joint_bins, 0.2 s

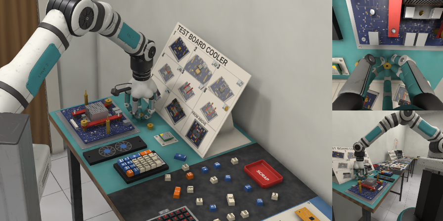R joints 30 53 79 0 49 -9, 612 -313 18, 0 0 -100, 94 -35 0, 14, tips 0 -16 147, 14 -5 146, 9 11 146, -9 12 147, -15 -6 146. Torso joints 708. Base. Camera -953 -409 1085, 83 1 -56, 3 -100 4

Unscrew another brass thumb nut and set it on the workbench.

128 128 128 128 128 128 2 128 116 136 142 126 137 135 138 135 119 140 137 116 123 136 128 128 128 128
